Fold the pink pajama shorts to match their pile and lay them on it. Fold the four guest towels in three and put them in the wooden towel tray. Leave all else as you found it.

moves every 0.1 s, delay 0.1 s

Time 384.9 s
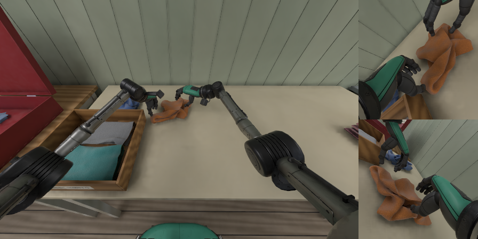C545 R502604389459588524424453545047t515516624i521577625m504578625r487578622l472580609e556569288 L464607373500600500481500402041t515481624i521425625m504425625r487424622l473422609e413573279 E500536

R491500502 L500504500
R491499502501500500500 L500504499
R493500501 L499503499
R495500501
hold
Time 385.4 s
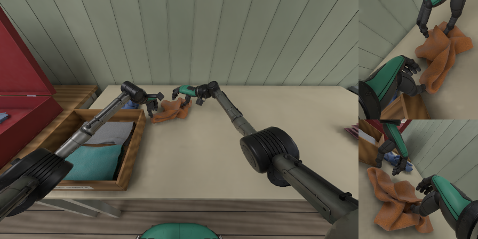C545 R498604390460588524424453545047t515516624i521577625m504578625r487578622l472580609e553566289 L464609372500600500481500402041t515481624i521425625m504425625r487424622l473422609e413574278 E500536

L500500500
hold
hold
R502497501
R504494502500500499500
R503495502
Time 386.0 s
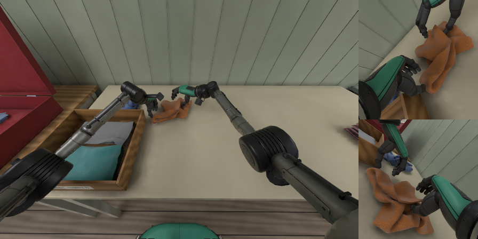C545 R498604391460588524424453545047t515516624i521577625m504578625r487578622l472580609e553566289 L464609372500600500481500402041t515481624i521425625m504425625r487424622l473422609e413574278 E500536

R501498501
hold
hold
Rt500503500i500497500m500497500r500497500l500497500
Rt501505500i500498500m500499500r500494500l500494500
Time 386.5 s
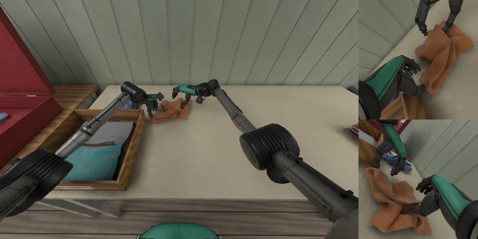C545 R499602391460589524424453545047t515516624i521577625m504578625r487578622l472580609e553565290 L464609372500600500481500402041t515481624i521425625m504425625r487424622l473422609e413574278 E500536

Rt501516498i500493499m500497499
Rt500502500i500499500m500499500r500498500l500498500
Rt500509498i500494499m500496499r500496500l501496500
Rt500497501i500500501m500499501r500498500l501498500
Rt500498501i500501501m500499501
Rt501509499i500495500m500498500r500498500l500498500
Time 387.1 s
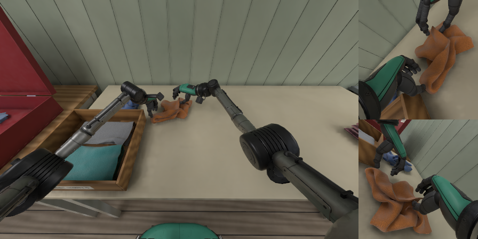C545 R499602391460589524424453545030t515527623i521571625m504574625r487571622l473573609e553565290 L464609372500600500481500402041t515481624i521425625m504425625r487424622l473422609e413574278 E500536

Rt500500501i500497500m500498500r500497500
Rt500501500i500496500m500495500l500497500
Rt499497501
Rt500503500i500498500m500499500r500497500l500496500
Rt501512497i500493498m500499499r500496500l500496500
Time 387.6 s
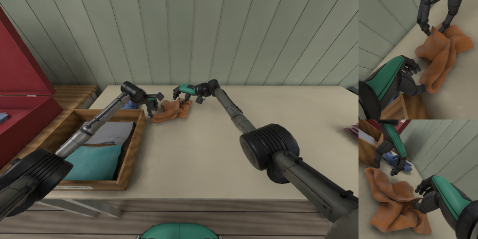C545 R499602391460589524424453545027t515527624i521568626m504569625r487568622l473570609e553565290 L464609372500600500481500402041t515481624i521425625m504425625r487424622l473422609e413574278 E500536

Rt500502500i500497500m500495500
Rt500508498i500495499m500497500r500496500l500497500
Rt499496502i500501501m500500501r501500500l499500500
Rt500499501i500498500m500496500r500498500l500498500
Rt500499501i500498501m500495500r500498500l500498500
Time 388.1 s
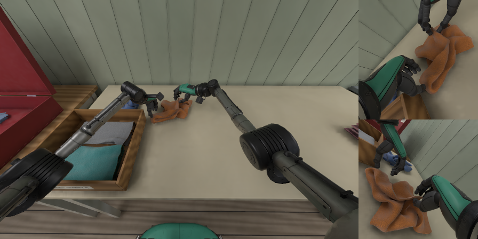C545 R499602391460589524424453545016t515533624i521563625m504567625r488563622l472566609e553565290 L464609372500600500481500402041t515481624i521425625m504425625r487424622l473422609e413574278 E500536

Rt500501500m500494500
Rt501511497i500495499m500498499r500495500l500495500
Rt502524491i500488495m500495497r500495500l500495500
Rt504534483i499482492m500492496
Rt504529484i499484493m500492497
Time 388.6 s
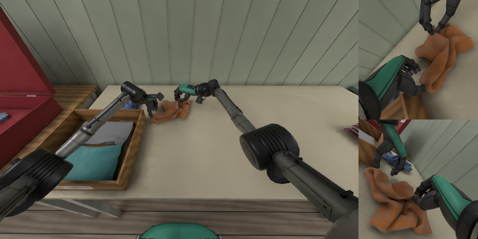C545 R499602391460589524424453545000t516543622i521557624m504559623r487557622l472559609e553565290 L464609372500600500481500402041t515481624i521425625m504425625r487424622l473422609e413574278 E500536

hold
Rt504527485i500483493m501494498r500499500l500499500
Ri499482493r500498500l500498500
Rt503527484i498481492m501493497l500497500
Rr500498500
hold
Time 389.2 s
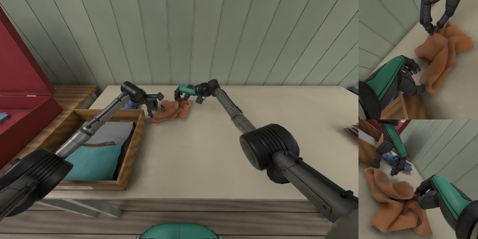C545 R499602391460589524424453545000t515547621i519557625m504556623r487555622l472557609e553565290 L464609372500600500481500402041t515481624i521425625m504425625r487424622l473422609e413574278 E500536

Rt505527485i502480492
hold
hold
Rt504528484i498479491m500491497r500498500l500499500
hold
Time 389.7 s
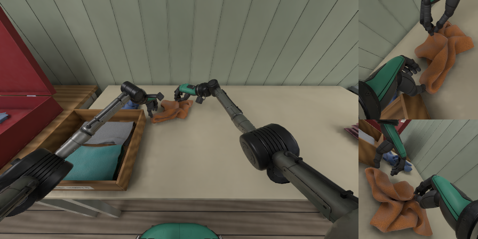C545 R499602391460589524424453545000t517547621i522557625m504557624r487554622l472555609e553565290 L464609372500600500481500402041t515481624i521425625m504425625r487424622l473422609e413574278 E500536

hold
Rt503528483i497478490l501499500
hold
Rl500499500 L500501499
L500502499
L500505500
L500507500
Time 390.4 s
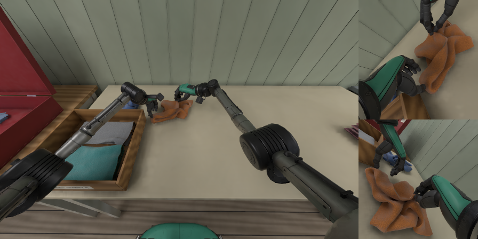C545 R499602391460589524424453545000t517547622i522557626m503554624r487552622l472553609e553565290 L464610372500600500481500402041t515481624i521425625m504425625r487424622l473422609e413574278 E500536

L500508499
L500508499
L500507499501500501500
L500505500
L500503500
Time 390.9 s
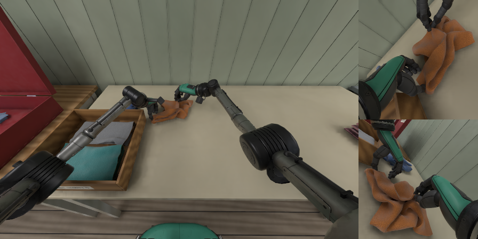C545 R499602391460589524424454545000t517547622i522557626m503554624r487552622l472553609e553565290 L464614372499600500481500402041t515481624i521425625m504425625r487424622l473422609e413576277 E500536

hold
hold
Lt500499500i500501500r500505500l500504500
Lt501491499i500505499m500502500r500506500l500506500
Lt500498500i500502500r500502500l500501500
Lt501493499i500504500r500503500l500503500
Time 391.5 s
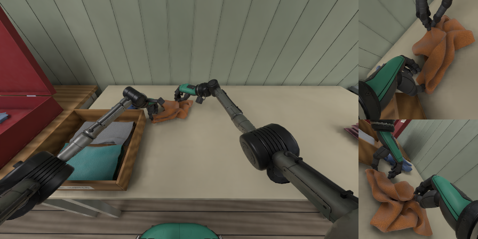C545 R499602391460589524424453545000t517547622i522557626m503554624r487552622l472553609e553565290 L464615372499600500481500402036t515478624i521428625m504426625r487429622l473427609e414576277 E500536

Lt501484497i500508499m500504499r500503500l500503500
Lt502479495i500511498m500506499l500504500
Lt503473491i499515496m500509498r500504500l500504500
Lt501485495m500508499r500505500l500505500
Lt501491497i500508498m500507499r500506500l500506500
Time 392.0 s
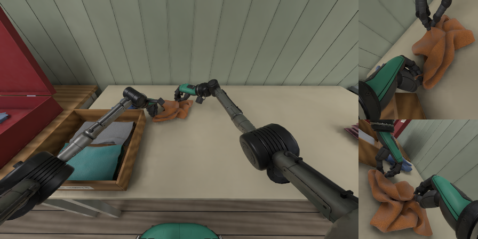C545 R499603391460589524424453545000t517547622i522557626m503554624r487552622l472553609e553565290 L464615372499600500481500402003t517456619i520440623m504435623r487433622l473431609e414576277 E500536

Lt500496499i500506499m500503500r500505500l500505500
Lt501491497i500510498m500504500r500504500l500504500
Lt500492497r500503500l500503500
Lt502482491i499516494m500507498r500503500l500503500
Lt502482491i499516494r500503500l500503500
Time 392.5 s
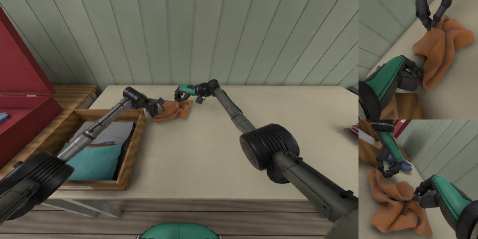C545 R499602391460589524424453545000t517547622i522557626m503554624r487552622l472553609e553565290 L464615372499600501481501402000t517455620i521440624m504441623r487440622l472438609e414576277 E500536

Lt502479489i500518493m500506498r500503500l500503500
Lt503478488i500519493m500506498
Lt503477488m501506498r500502500l500502500
Lt502477487i498521492m501506498r500502500l500502500
Lt502476487r500502500l500502500
Li499522491m500507497r500502500l500502500
Lt503475486i500523491r500502500l500502500
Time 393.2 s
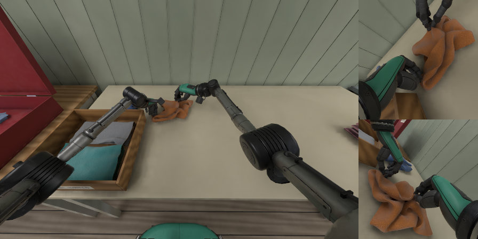C545 R499602391460589524424453545000t517547622i522557626m503554624r487552622l472553609e553565290 L464614372499600501481501402000t517454620i520440625m504445623r487445622l472443609e413576277 E500536

hold
Lm501507497
Lt501475485i495523490m500506498r500501500l500501500
Lt501476486r500502500l500502500
R500498500 L500498500i493518492
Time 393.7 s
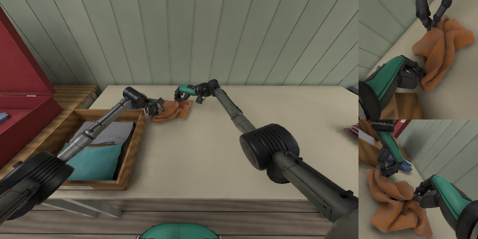C545 R499602391460589524424453545000t517547622i522557626m503554624r487552622l472553609e553565290 L464615372499600501481501402000t518444616i526451623m504449622r487447622l472445610e413576277 E500536

R501496499500501500500 L501493500t502491495i495506497m501503499r500502500l500502500
R502494499500502501500 L501486500501501499500i496506498e496494502
R502494498 L501485500502501499500t500521512i499494504m500498504r500504500l500504500
R502495499500501500500 Lt501520513i500495504
Li500499502m500501502
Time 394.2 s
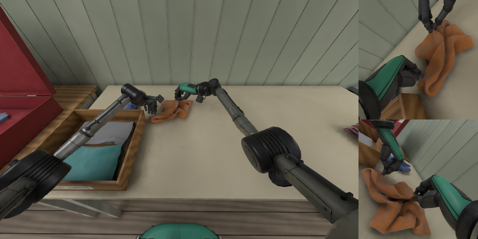C545 R499600391460588525425453546000t517547622i522557626m503554624r487552622l472553609e554566289 L464610373500600502480502402000t514437614i522451624m504450624r487451622l472449610e412574278 E500536

Lt501517509m500499500r500497499l501499500
Li498503499m501501500l501496500
Lt501519508i499503498m501500500
Lt500518508i500503497m500500499
Li500502497m500500499
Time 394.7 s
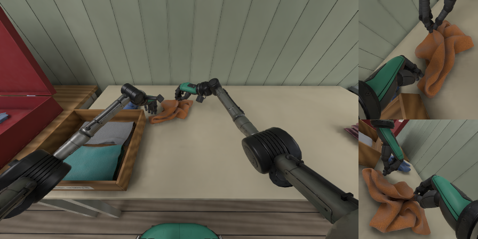C545 R499600391461588525425453547000t517547622i522557626m503554624r487552622l472553609e555567289 L464610373500600502480502402000t514437617i522448625m503450625r487449621l473447610e412574277 E500536

Li500501498
L500499500t499518508i501500498m500498500
L500496499t498527510i502492501m499491501r500492501l499493501
L500494499t498537510i502480501m499485501r500485501l499485501
L500492498499501500500t497539507i502475501m499480501r500481501l499482500
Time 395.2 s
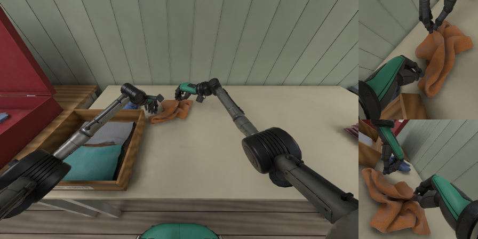C545 R499600391460588525425453547000t517547622i522557626m503554624r487552622l472553609e555567289 L464609372500600502480502402000t514442620i524449622m503448624r487445622l472443610e412574277 E500536

L501491497t498535506i502478501m500480501r501488499l501485499
L501492496499502500500t500518499i500489500m501487500r500490499l501490499
L501494496t501508499i498497501
L501496495499501500500t501504499r500496500
L502498495t501501499i498501501
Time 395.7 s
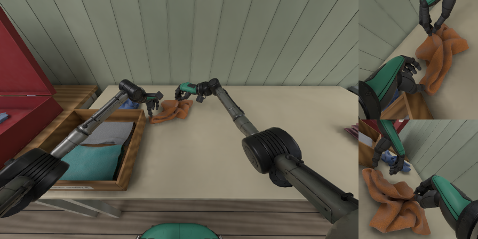C545 R499600391460588525425453547000t517547622i522557626m503554624r487552622l472553609e555567289 L465606371500600501478501402042t513482626i524424624m503425625r487426621l473424610e411573278 E500536

L502500493i498501501
L502500493t501499499m500501500
L502500494
L502501496
L501502497t501500499i499501500m501500500
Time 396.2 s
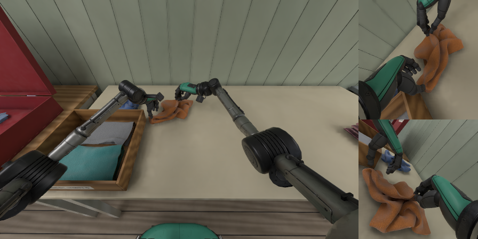C545 R499600391460588525425453547000t517547622i522557626m503554624r487552622l472553609e555567289 L466606368500600500478500402041t514481625i522425625m503425625r488425621l473423610e410574277 E500536

L501504499i499501501
L500507500
L500509500
L500510500
L500510500
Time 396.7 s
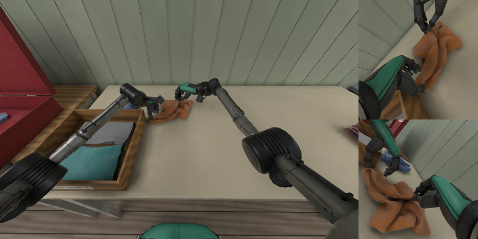C545 R499600391460588525425453547000t517547622i522557626m503554624r487552622l472553609e555567289 L466609367500600500478500403040t514481624i521426626m504425625r488425621l473423610e410575276 E500536

L500510500
L500509499
L500507499
L500505500
hold
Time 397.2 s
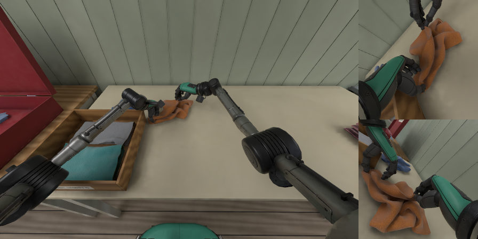C545 R499600391460588525425453547000t517547622i522557626m503554624r487552622l472553609e555567289 L466614367500600500478500403040t515481624i521426626m504425625r488425621l473423610e411577275 E500536

hold
L500502499t501499501
L500503499500500501500t500497501i500502500m500502501r500502500l500501500
Lt501493499i500505499m500501500r500506500l500506500
Lt502479495i500513497m500506499r500507500l500507500
Lt503467489i499519495m500509497r500506500l500506500
Lt503471490i499516496m500509498r500504500l500504500
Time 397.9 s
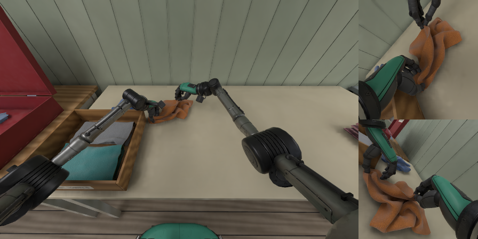C544 R499600391460588525425453547000t517547622i522557626m503554624r487552622l472553609e555567289 L466614367500600500478500403029t515474623i521432625m504428625r488430621l473428610e411577275 E500536

Li500511497m500508498r500505500l500505500
Lt502488495i500511497r500505500l500505500
Lt502489496m500505500r500505500l500505500
L500501499t502486494i499513496m500505499r500504500
Lt502481491i499516495m500507498r500503500l500503500
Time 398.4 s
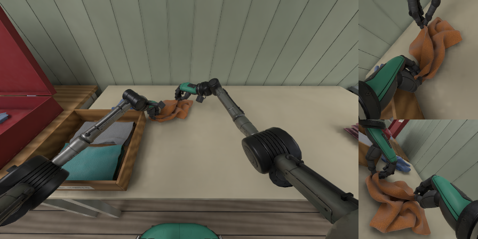C545 R499600391460588525425453547000t517547622i522557626m503554624r487552622l472553609e555567289 L466615367500600500478500403004t516457620i521439624m504437623r488438621l472436610e411577275 E500536

Lt502483492m500506498r500503500l500503500
Lt503481491i500517494m500507498
Lt503477489i500519493m501508498r500502500l500502500
Lt503476488i499520493r500502500l500502500
Lt503475487m501509497r500502500
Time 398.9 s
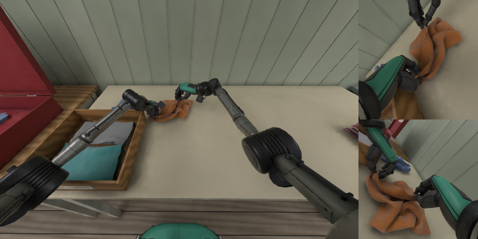C545 R499600391460588525425453547000t517547622i522557626m503554624r487552622l472553609e555567289 L466614367500600501478500403002t517457620i521440625m504439624r488442621l472440610e411577275 E500536

Li499522492r500502500l500502500
Lt504474486i501522491m500510496r500502500l500502500
Lt504473486i500522491r500502500l500502500
L500502499499500500500i496522491m500510496r500502500l500502500
Lt501472485r500502500
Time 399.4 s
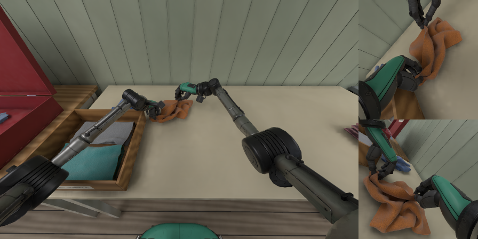C545 R499600391461588525425453547000t517547622i522557626m503554624r487552622l472553609e555567289 L466614367500600500478500403001t518457621i525441626m504441624r488445621l472443610e411577275 E500536

Li495523490m501510496l500502500
Lt502471484m501511496r500502500
Lt502471484
Li491521491l500501500
Lm500511495
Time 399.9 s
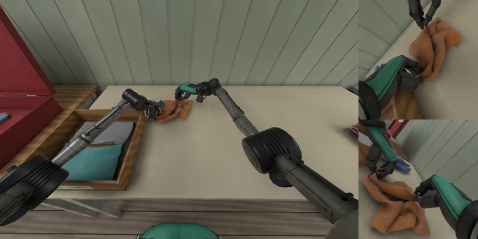C545 R499600391460588525425453547000t517547622i522557626m503554624r487552622l472553609e555567289 L466614367500600500478500402000t518457622i529443625m504441625r488448621l472446610e411577275 E500536

Lt502470483r500501500
Ll500501500
Lm501512495
hold
R500499500 L500501500
R500498500 L500497500500500500500
R501496499500501500500 L501491500501500500500
R501493499 L502485501502500500500i489520491
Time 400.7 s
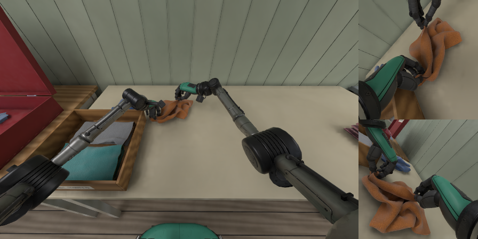C545 R499600391460588525425453547000t517547622i522557626m503554624r487552622l472553609e555567289 L466614367500600500478500402000t518457622i530444625m504442625r488449621l472447610e411577275 E500536

R502490498500502500500 L503480502503500499500t503470483
R503489497 L503479502503500499500l501501500
R504490497500502500500 L503479502i493523490r500501500
R504489497499503500500 L503479502503501500500
R505487496499504500500 L503479502504501499500t505470483
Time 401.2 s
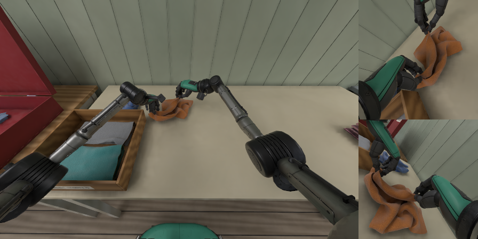C545 R501596390461588526426453549000t517547622i522557626m503554624r487552622l472553609e558569287 L467604368501600504478504403000t515456622i525442626m504443625r488449621l473448610e411575276 E500536

R506486495500504500500 L502480502504502499500i495524489
R506485494500505499500 L503480502503502499500m501511495
R508485494499505499500 L503479503503502499500
R509484494499505499500 L503479503504501499500i497525488
R510483493499505499500 L503480503504501499500e497493503
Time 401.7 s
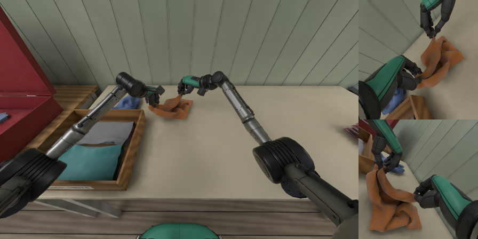C545 R504588388465589528430455555000t517547622i522557626m503554624r487552622l472553609e564572285 L469594370503599510475511404000t514456622i522442627m505443625r488450621l473448610e410573278 E500536

R509483493499505499500r500499500 L503482503504502499500
R507486494499504500500 L502485502503502499500t507470483
R505491496 L501490501
L500496501501500500500
R501499500
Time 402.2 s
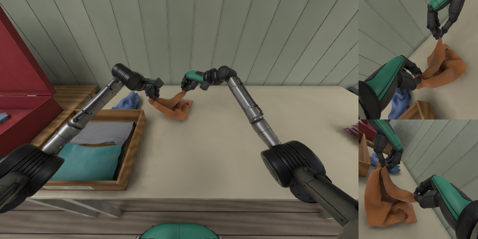C545 R508581385468590530434456561000t517547621i522557626m503554624r487551622l472553609e569574283 L470585371504599516473517405000t513456621i521442627m505443625r488450621l473448610e410570279 E500536

hold
hold
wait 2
R501494499500501500500 L500493500501500499500
R502488498501502500500 L500486500502500499500
R503481498501503500500 L501478500503501499500
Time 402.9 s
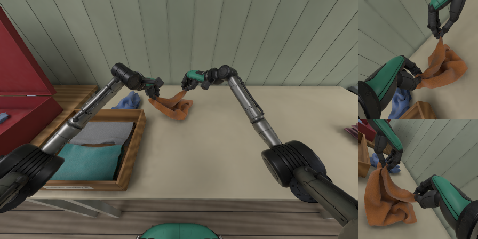C545 R508580384468590529434456561000t517547621i522557626m503554624r487551622l472553609e569573283 L470585372505598517473518405000t513456621i521442627m505442625r488450621l473448610e409570279 E500536

R504478497501503501500 L501474500504501499500
R504475497501504501500 L501471501505501499500
R504475497501504501500 L501471501505500498500
R504475497501503501500 L501471501505500498500
R504475496501503501500 L502472500505501499500
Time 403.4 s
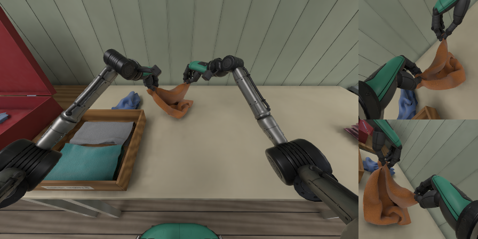C545 R510569383468589533439454564000t517548621i522557626m503554624r487551622l472553609e571572284 L471571372507597524473525407000t513456621i521442627m505442625r488450621l473448610e409567281 E500536

R505475496501504501500 L502472500505501499500
R505475496501504500500 L502472500505501498500r500501500l500501500
R505474497501503500500 L502472500504501498500
R505474496501503501500 L502472500504501499500
R505474496501504501500 L502472501505500499500
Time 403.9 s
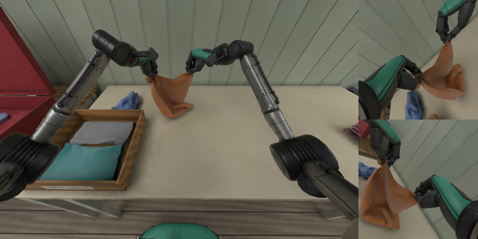C545 R513556382470588537443452567000t517548621i522557626m503554624r487551622l472553609e573568285 L472557373510594532472534410000t513456621i521442627m505442625r488451621l473449610e409563283 E500536

R505475496501504501500 L503473500505500498500
R505474496502503501500 L503472500505501498500
R506474496502503501500 L502472500505501498500
R506474495502503502500 L502472500505500498500e500489504
R506474495503504502500 L503473500505500498500
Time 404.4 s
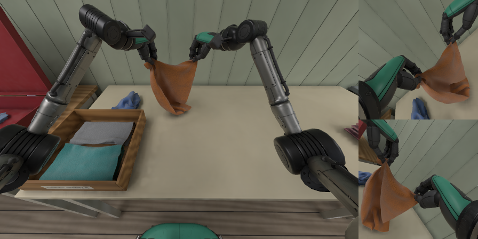C545 R516542380470586541448449569000t517548621i522557626m503555624r487551622l472553609e574564286 L473542374513591540472542414000t513455621i521442627m505442626r488451621l473449610e411559286 E500536

R507473495503504502500 L503473500506500498500
R506474495503503502500 L504473499506501498500
R506474495503503502500 L504473499505501499500
R507473495503503501500 L504473500505500499500
R507472495503503502500 L504473500505500498500
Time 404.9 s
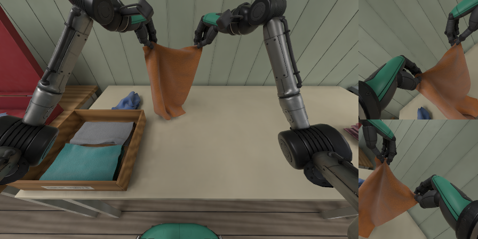C545 R519529378470583547455444569000t516548621i522557626m503555624r487551622l472553609e576561288 L475528374516586548473551418000t513455621i521442627m505442626r488451621l473449610e412554288 E500536

R507473495503503502500 L505473500506500498500
R507473494503504502500 L505474499506500498500
R507473494503504502500 L505474499505500498500
R508472494503503502500 L505473499505501498500
R508474494502503501500m501492496 L505474499505501498500
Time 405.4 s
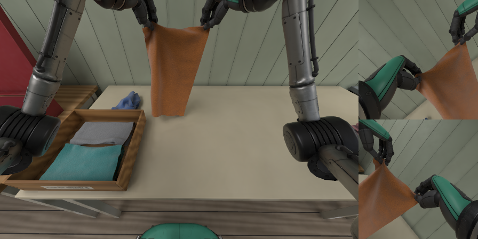C545 R522514376471579554461439569000t516548621i522557626m503555624r487551622l472553609e577556289 L478514375519581556475559423000t513455621i521442627m505442626r488451621l473449610e415549291 E500536

R506478495502503501500 L504480499504500499500
R504485497502502501500 L503486500503500499500
R502492499 L502492500
L501497500501500500500
hold
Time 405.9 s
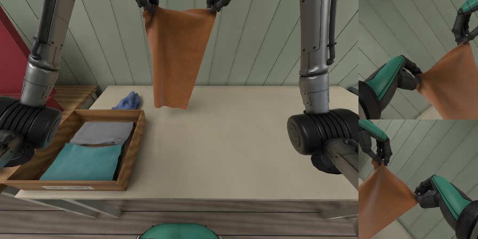C544 R525505374471577558465436568000t516548621i522557626m503555624r487551622l472553609e577552291 L480505375521577560475564427000t513455621i521441627m505442626r488451621l473449610e417545293 E500536

hold
hold
hold
hold
hold
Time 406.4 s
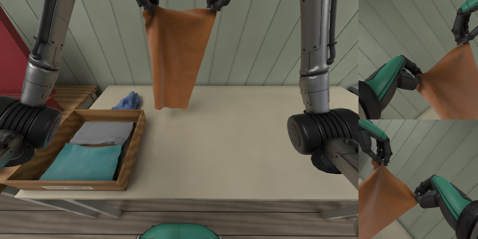C544 R525505374471577557465436568000t516548621i522557626m503555624r487551622l472553609e577551291 L480505375521577561475564427000t513455621i521441627m505442626r488451621l473449610e417545293 E500536

hold
E500490
E500467
E500442
E500429
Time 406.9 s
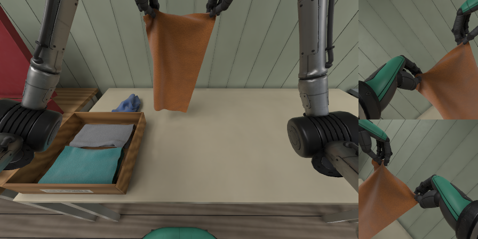C542 R525506374471577557465436568000t516548621i522557626m503555624r487551622l472553609e577552290 L480506374521577561475564427000t513455621i521441627m505442626r488451621l473449610e417546292 E500534

E500440
hold
hold
hold
hold
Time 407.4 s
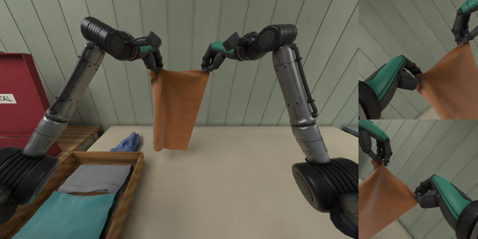C527 R525512371471577557465436568000t516548621i522557626m503555624r487551622l472553609e577558288 L480512372521577561475564427000t513455621i521441627m505442626r488451621l473449610e417552290 E500518

hold
hold
hold
hold
hold
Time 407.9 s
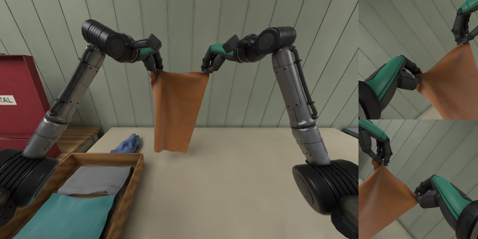C527 R525512371471577557465436568000t516548621i522557626m503555624r487551622l472553609e577559288 L480512372521577561475564427000t513455621i521441627m505442626r488451621l473449610e417553290 E500518

Lm500513494
hold
hold
hold
hold
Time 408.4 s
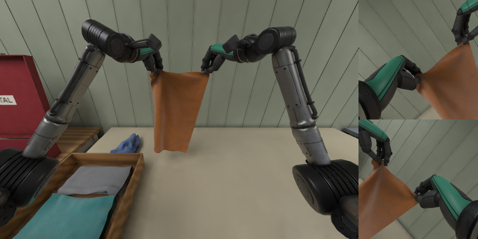C527 R525512371471577557465436568000t516548621i522557626m503555624r487551622l472553609e577559288 L480512372521577561475564427000t512455621i521441627m504442626r488451621l473449610e417553290 E500518

hold
hold
hold
hold
hold
